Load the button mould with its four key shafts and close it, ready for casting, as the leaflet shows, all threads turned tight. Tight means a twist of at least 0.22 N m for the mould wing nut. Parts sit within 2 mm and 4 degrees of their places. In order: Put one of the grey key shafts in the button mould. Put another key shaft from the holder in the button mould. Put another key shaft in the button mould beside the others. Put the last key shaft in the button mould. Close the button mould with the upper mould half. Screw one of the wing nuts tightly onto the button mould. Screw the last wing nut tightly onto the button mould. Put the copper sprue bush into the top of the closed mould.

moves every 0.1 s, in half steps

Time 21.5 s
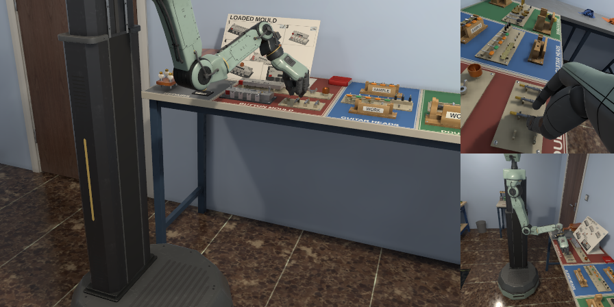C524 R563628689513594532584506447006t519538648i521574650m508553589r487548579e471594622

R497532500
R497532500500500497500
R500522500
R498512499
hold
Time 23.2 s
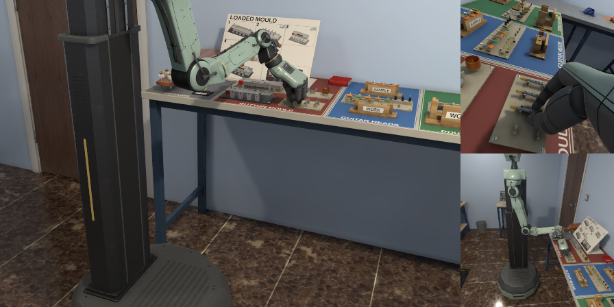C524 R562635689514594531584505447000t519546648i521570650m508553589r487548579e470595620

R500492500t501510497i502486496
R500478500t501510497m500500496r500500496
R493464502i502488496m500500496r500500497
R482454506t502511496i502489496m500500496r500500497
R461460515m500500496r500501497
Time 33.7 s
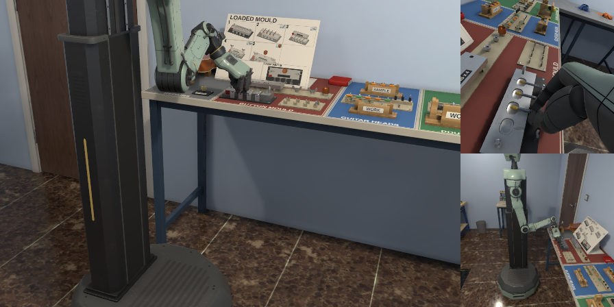C524 R512632706513594531584506447000t519546649i522568650m508554575r487551568e456597620

R503508500
hold
hold
hold
Rt501507498i501494498
Rt500501500i500499500
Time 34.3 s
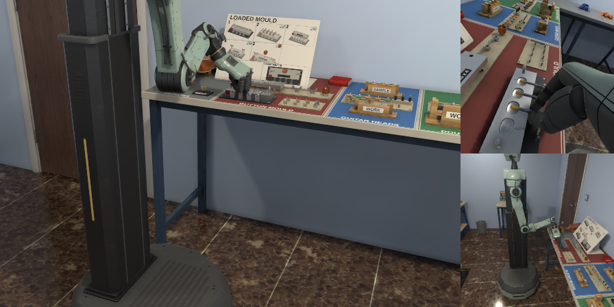C524 R512633706513594531584506447000t519546649i522568650m508554575r487551568e456597620

Rt500499500i500501500
hold
Rt500499500i500501500
Ri500501500
Rt500495500i499505500m500500501r500500501
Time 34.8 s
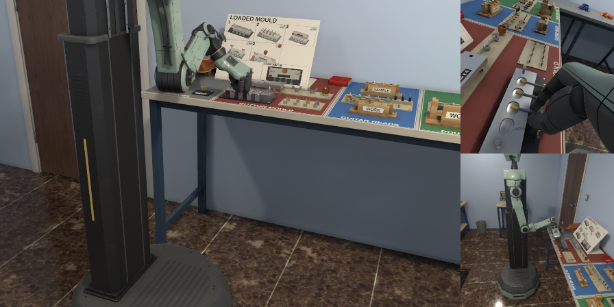C524 R512633706513594531584506447000t519543649i522570651m508554575r487551568e456597620

Rt500493499i499505499m500500502r500498506
Rt500495500i499504500m500499509r500499506
Ri500502500m500499506r500499507
Rt501500500m500499509r500499506
Rm500500506r500499505
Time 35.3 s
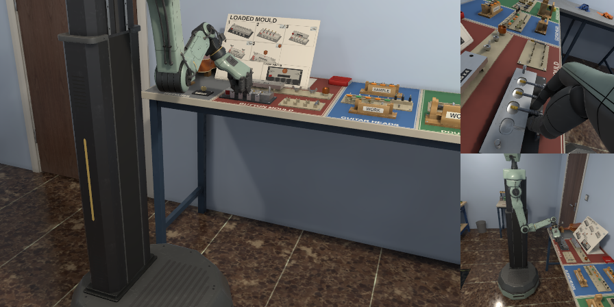C524 R512633706513594531584506447005t519538649i521573650m508552585r487549577e456597620

Ri499502501m500500506r500499503
hold
R500492500t501500500r500500501
R501478498i499502500
R511464496
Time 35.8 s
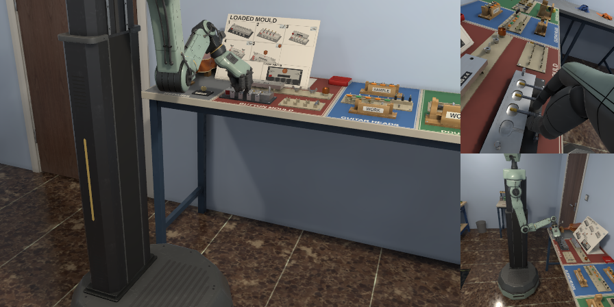C524 R513629706513594531584506447006t520538649i521575651m508552589r487549579e456596620

R530458489i500500499
R554468480i500499500
R576484473
R590496469
R594498467
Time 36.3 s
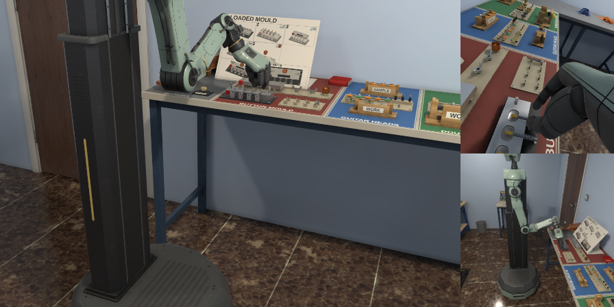C524 R531624699513594531584506447006t520538648i521574651m508552589r487549580e460596621

R594498467
R592498465
R592500465
R594500467
R594500467
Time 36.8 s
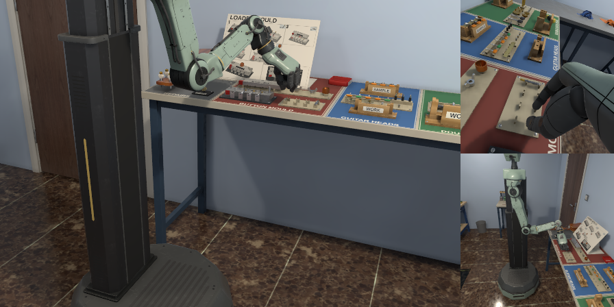C524 R557624690512594531585506447006t520538648i521574651m508552589r487549580e468595621

R591500467
R584500469
R574498474
R561504478
R545512484
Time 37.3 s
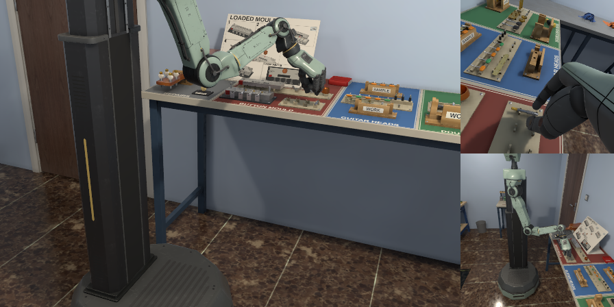C524 R577624682513594531584506447006t520538648i521574651m508552589r487549580e478592623

R529518491
R512520495
R503514497501500498500
R500508500
R499502502
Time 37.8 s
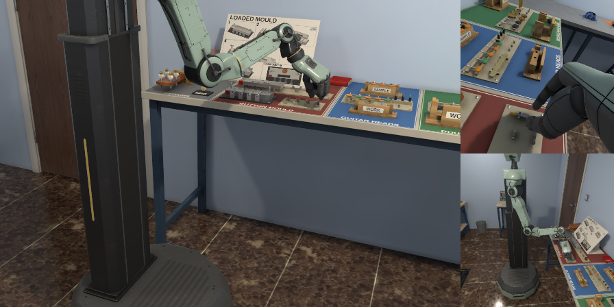C524 R580628682513594531585506447006t520538648i521574651m508552589r487549580e480592623

hold
hold
R500516500
R498532499
R498532499
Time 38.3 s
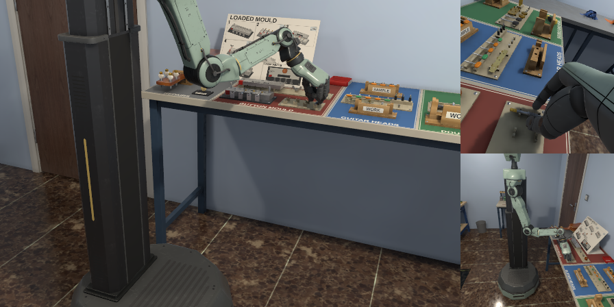C524 R580632682513594531585506447006t520538648i521574651m508552589r487549580e479592622

R499522502
R499510502
hold
hold
Rt500503500i501495500
Rt500504500i501494500
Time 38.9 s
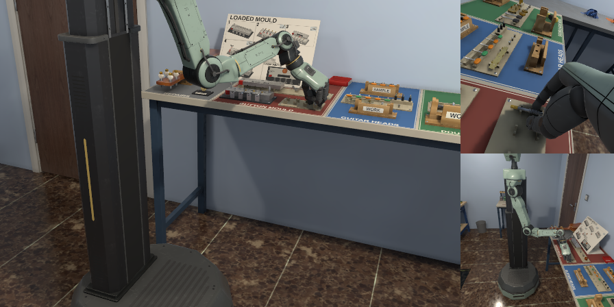C524 R580634682513594531585506447004t520540648i521572651m508552589r487549580e478592622

Rt500504500i501493499
Rt499504500i500498499
Rt500504500
Rt500504500
Rt500504500
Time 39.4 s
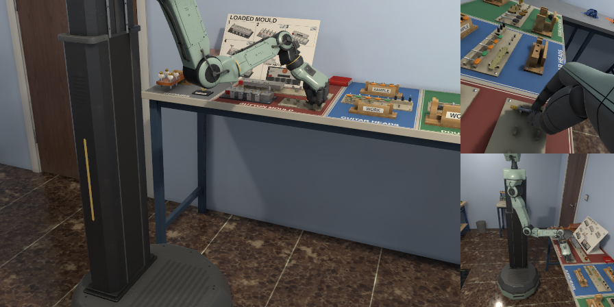C524 R580634682513594531585506447000t520545649i521571650m508552589r487549580e479592622

Rt500499500
Rt500504498i501494498m500500499r500500499
Rt501508497i502489497m500500496r500500496
Rt501512496i502487496
Rm500500496r500500496
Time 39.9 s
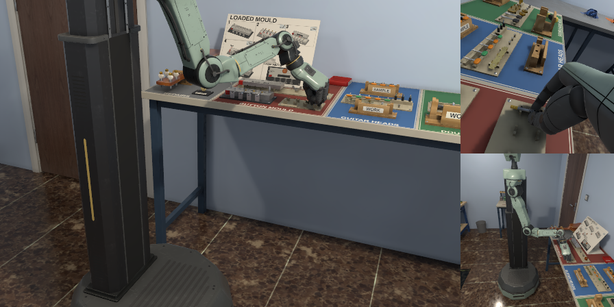C524 R580634682513594531585506447000t520547648i522569650m508553586r487549576e478592622

R500492500m500500496r500500497
R500478500m500500496r500500497
R493462502m500500496r500501497
R479452506m500500496r500501497
R457460516
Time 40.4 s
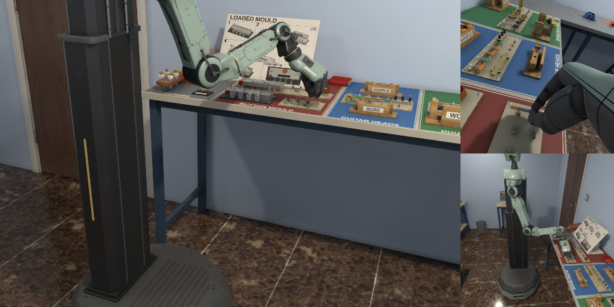C524 R577626683514594532584506447000t519547648i522569650m508553580r487550571e478592623

R430480527m500500497r500501497
R412496533m500501497r500501497
R406502533
R406502533
R408502535
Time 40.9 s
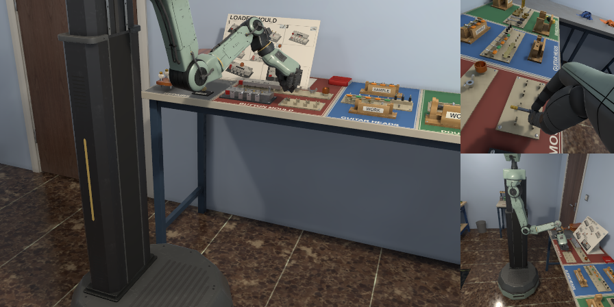C524 R552625692514594531584505447000t519547648i522569650m508554576r487551568e468595621

R408504535
R405504535
R405504535
R406502536
R406502536
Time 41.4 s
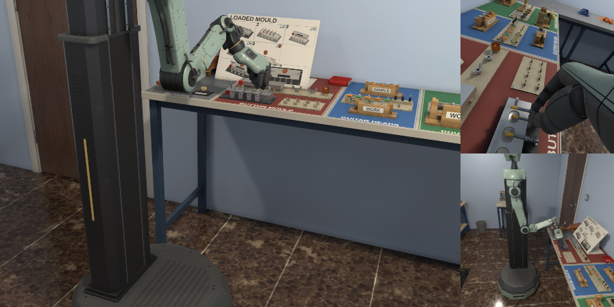C524 R527625701514594532584505447000t519547648i522569650m508554576r487551568e460596620

R409502533
R414502530
R424504527
R438508524
R455516516
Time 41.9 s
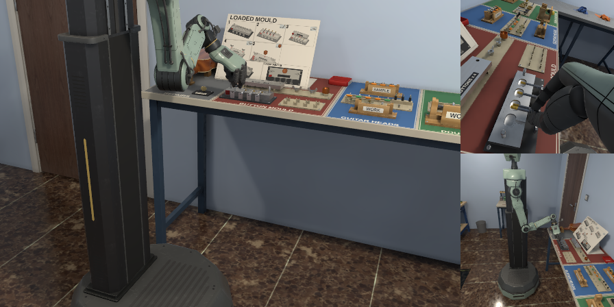C524 R506626708514594531584505447000t519547648i522569650m508554576r487551568e455596622

R473522511
R488522505
R496516502
hold
hold
hold
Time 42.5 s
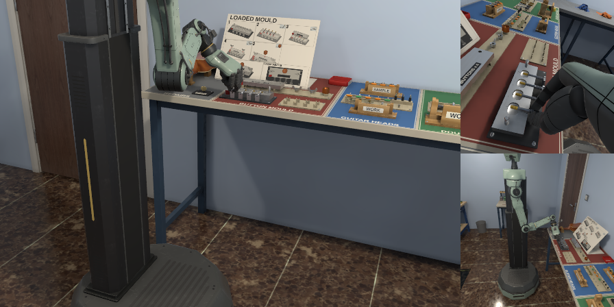C524 R504630710513594532585506447000t519547648i522569650m508554576r487551568e454596622

R501506498
R501510498
R501512498
R501510498
R501504498500502500500
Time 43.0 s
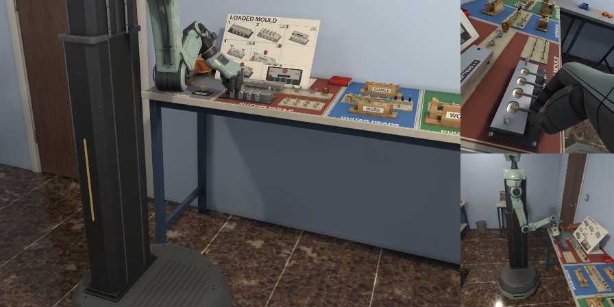C524 R504633709513594531585506447000t519547648i522569650m508554576r487551568e454596621

hold
hold
Rt502508497i502491497r500501500
Rt501503499i501497499
Rt500499500i500501500r500499500
Rr500499500
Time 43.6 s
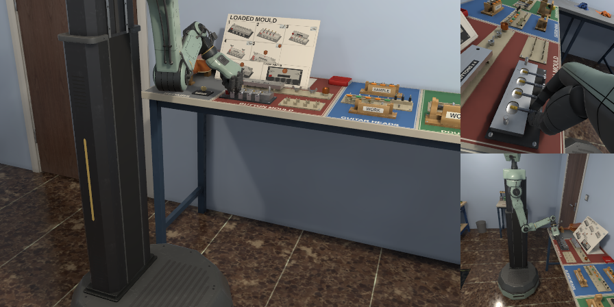C524 R504633709513594531584506446000t520545648i522569650m508554576r487551568e455596621

hold
Rt500499500i500501500
Rt500497500i499503500
Rt500496500i499505500
Ri499503500m500500501r500500501
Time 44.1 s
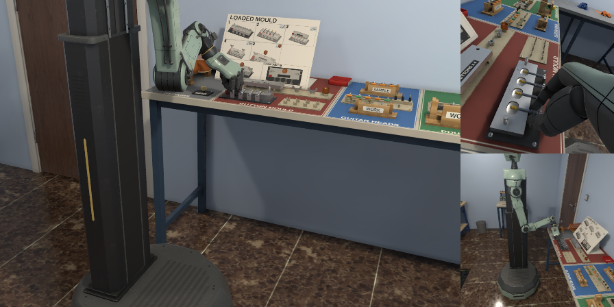C524 R504633709513594531584506446002t519542648i521572650m508554576r487550568e455596621

Rt500497500m500500502r500499504
R500502500
Rt500499500m500500502
Rm500500502
hold
R500498500i500502500m500499502
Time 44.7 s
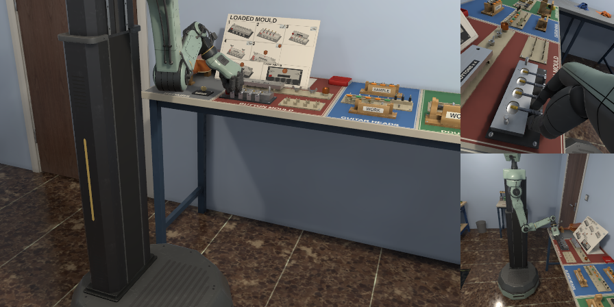C524 R504633709514594531584506446005t519540648i521573650m508554580r487550572e455596622

R501486498
R501472498
R500462497m500500503r500499503
R497458495t500499500m500501504r500499505
R495464493i500499500m500501504r500499506
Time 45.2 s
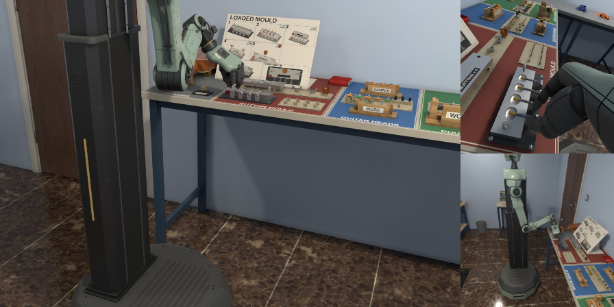C524 R504625708513594531584506446006t519539648i521575650m508553583r487549575e455596623

R496474492i500499500m500500503
R498486493m499500503r500500503
hold
Rm500500502
Rm500500502
Ri500501500
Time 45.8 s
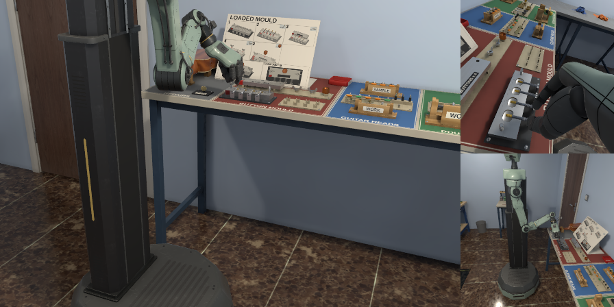C524 R503622707513594531584506446006t519539648i521574650m508553588r487548579e455596622

Rt500494502i500508502m500500506
Rt500479504i501523504m499502523
Rt500466502i504536502m498526549
Rt500457498i506539498m500563553
Rt501468495i507528495m501561534
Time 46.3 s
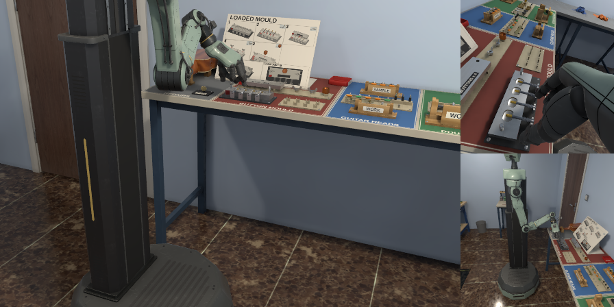C524 R503622707513594531584506446070t519505651i525610653m506578640r487548579e455596623

Ri506515496m502546510
Rt500494498m501520500
Rt500498500
Rt500504501i501498501m500499500
R503492505t500508501i500492501m500493500
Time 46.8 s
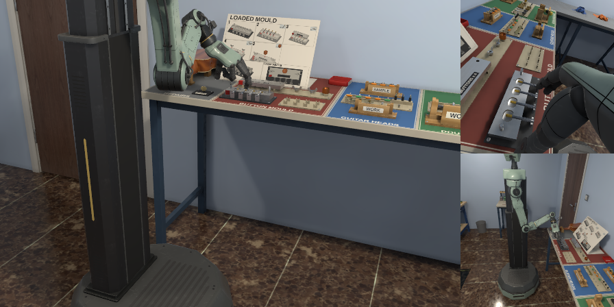C524 R503622707513594531584506446115t520488648i531625649m508624650r487548579e455596623

R510482513t500510501i500489501m500490500
R516482519497490500500t500510500i500488500m500489500
R520492522494476498500t500510500i500490500m500489500
R523496525493466496500t500511500i500490500m500489500
R523498525494464495500t500506500i500495500m500490500
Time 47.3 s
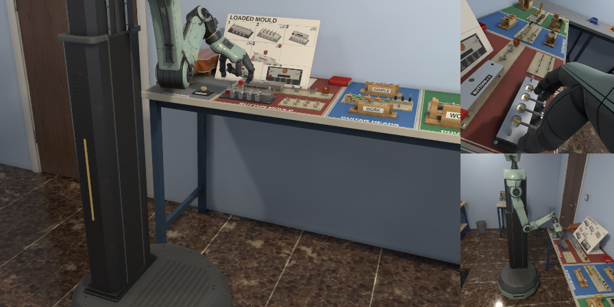C524 R508619713510595529592503460084t520505649i531607650m508607650r487548579e456595626

R521498525494464495500t500506500i500495500m500495500
R521500525493464496500t499500500i500499500m501500500
R522500527493464496500t500504500i500497500m500499500
R522500527495464496500t500501500m500498500
R521498525495464496500t500502500i500499500m500499500
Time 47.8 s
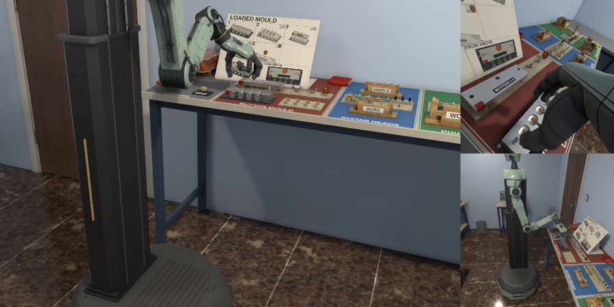C524 R514618720504597525600498493073t520510649i531602650m508602650r487548579e458595626

R521498525494464495500t500507500i500496500m500496500r500500498
R521498525494464495500t500501500i500499500m500499500r500500501
R522500524493464496500r500500501
R521500525494466498500
R522498527495466496500t500499500
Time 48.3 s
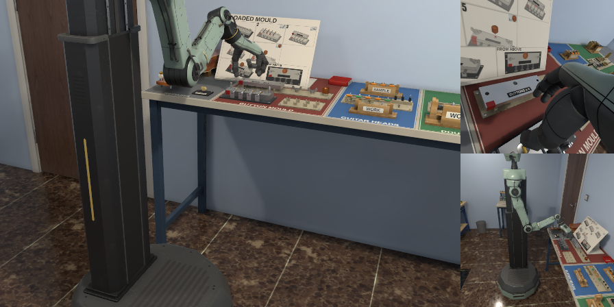C524 R519618727499598518596495528070t519512649i531601650m508600650r487548580e462594628

R522498527494464495500
R521500525493464496500
R521498525494466498500
R521500525494464498500
R522498527494464495500
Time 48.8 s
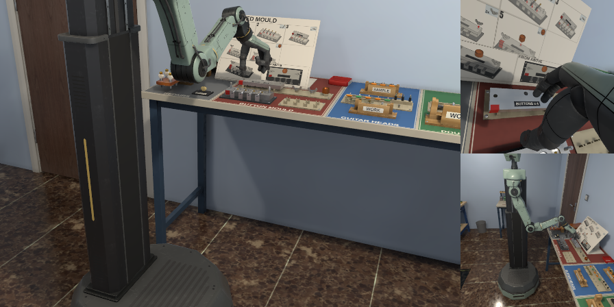C524 R525618734497599511580496559070t519512649i531601650m508600650r487548580e468591633

R521500525494466495500
R519498527494466498500
R521498525494464498500
R521500525494464495500
R521502525494464495500
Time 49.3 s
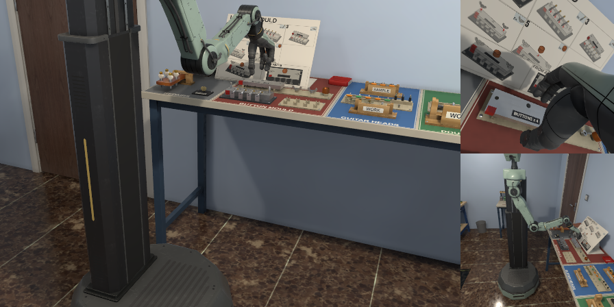C524 R531618741499600503556498583070t519512649i531601650m508600650r487548580e476587641

R519506524494470498500
R517514523496476499500
R511520515498486499500
R503520505
R500514500
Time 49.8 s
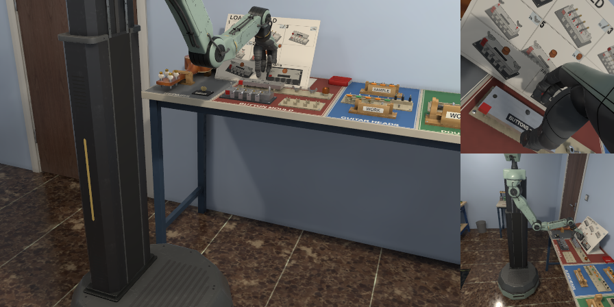C524 R535622745500600499539501592070t519512649i531601650m508600650r487548580e481583645

hold
hold
hold
R498516499
R498530496
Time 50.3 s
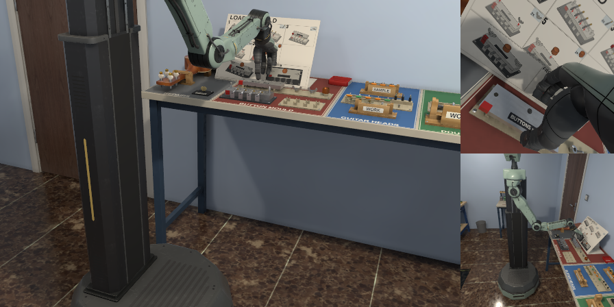C524 R534625745500600500539500592070t519512649i531601650m508600650r487548580e481583645

R498534496
R498532499
R498526499
R498516499
R498506499
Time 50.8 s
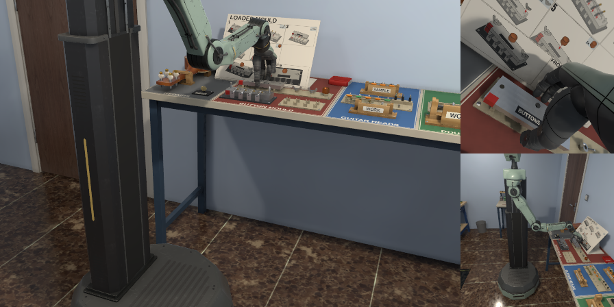C524 R534632745500600500539500592070t519512649i531601650m508600650r487548580e480584644

hold
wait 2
Rt500502500i500498500m500498500
Rt500505500i500495500m500495500
Ri500495500
Rt500505500i500495500m500495500
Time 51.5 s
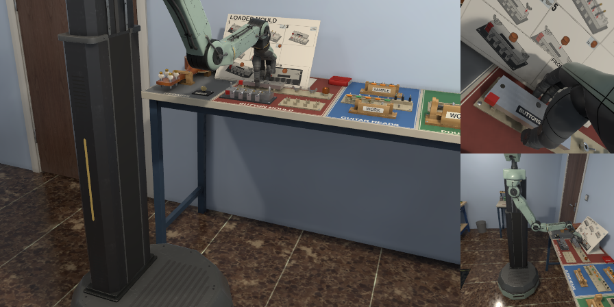C524 R534632745500600500539500592062t520515649i531597650m508596650r487548580e480584643

Rt500504500i500495500m500495500
Rt500504500i500495500m501500500
Rt500504500i500501500m500501500
Rt500504500i500502500
Ri500497500m500497500
Rt501515498i499490499m500491499r500500497
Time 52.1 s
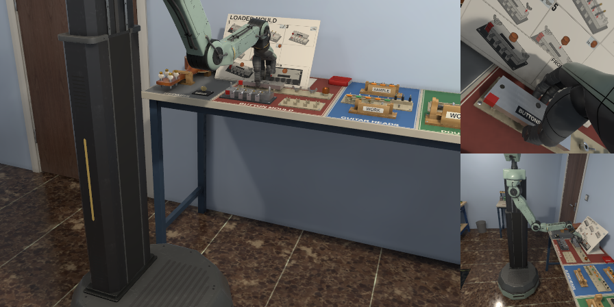C524 R534632745500600500539500592055t520521649i531594650m508595650r487548580e480584643

Rt502525495i499485498m500486497r500500496
Rt502529493i499485497m499486496
R500498500t502531492i499483497m499485496r500500496
R500486500
R500468500r500500497
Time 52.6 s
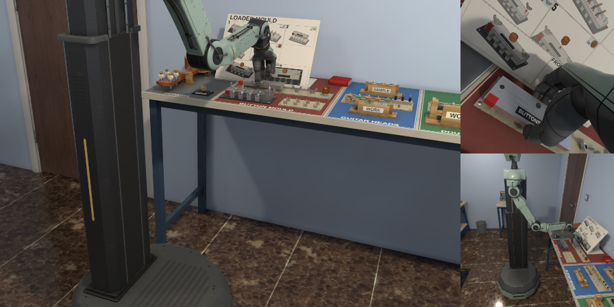C524 R534632745500600500539500592050t519523649i531591650m508592650r487548574e480584643

R500446500r500501497
R496432492
R484442463r500501497
R470462433500498500500
R462484418r500501497
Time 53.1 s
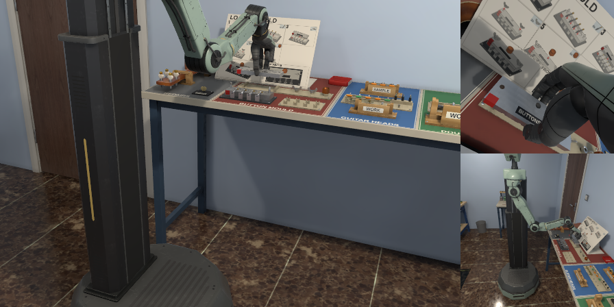C524 R531618737501600500539499592050t519523649i531592650m508592650r487550570e477587639

R460494414
R464502419
R469504432r500501499
R474506447
R481510458
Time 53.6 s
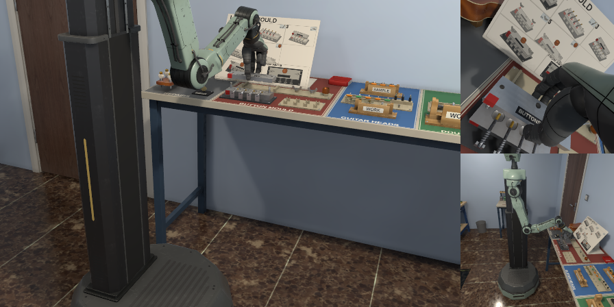C524 R521619718501600501539499592050t519523649i531591650m508592650r487551568e468595623

R488514474
R495514490
R500508497
hold
hold
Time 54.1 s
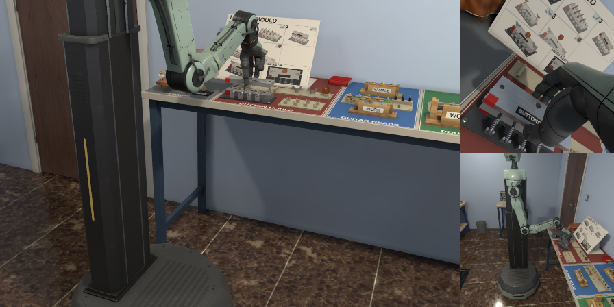C524 R520622714500600500539500592050t519523649i531591650m508592650r487551567e466596619

hold
R499498502
R499502502498500499500
R500504500
R500504500
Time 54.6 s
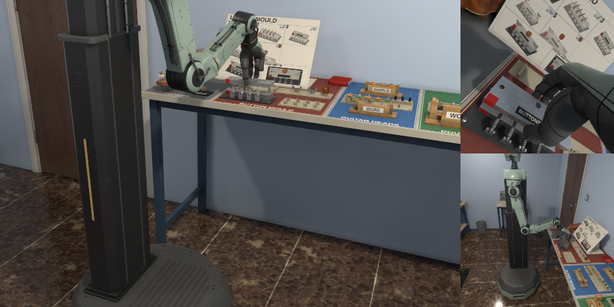C524 R520623714501600499539500592050t519523649i531591650m508592650r487551567e465596619

R498504499
R498506499
R500510500
R500514500
R500516500
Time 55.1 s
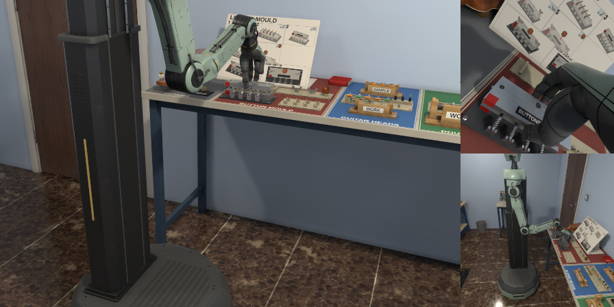C524 R520626714501600499539500592050t519523649i531592650m508592650r487551567e465596619

R500516500
R498514499
R498510499
hold
hold
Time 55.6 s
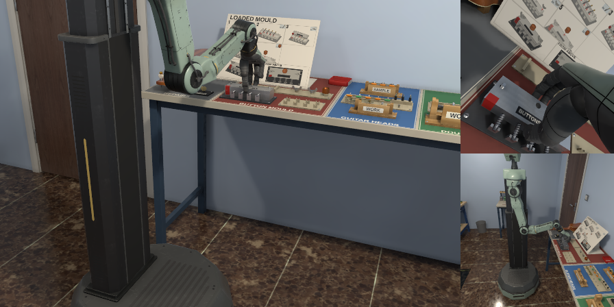C524 R520629714501600500539500592050t519523649i531592650m508592650r487551567e464596618

R500502500t503523495i499487498m500488497
Rt501508499i500496499m500496499
Rt500499500i500501500m500501500
hold
Ri500501500m500501500
Rt500500499i500501500m500501500
Rt500498500i500503500m500503500
Rt500492500i500507500m500507500r500499503
Rt500490500i500508500m500508500r500497507
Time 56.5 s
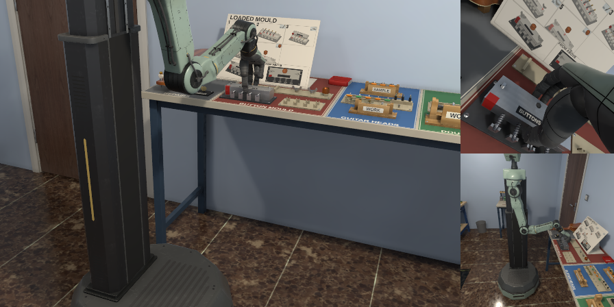C524 R520630714501600499539500592060t519518649i531596650m508597650r487551568e464596618

Rt500493500i500505500m500505500r500498509
Ri500501500m500501500r500498507
Rr500500505
Rt500501500r500500503
hold
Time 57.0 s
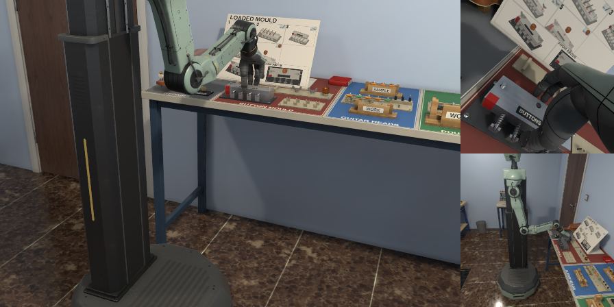C524 R520630714501600499539500592071t519511649i531601650m508601650r487548579e464596618

Rr500500501
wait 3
R500498500
R500486500
R500472500
R500462500
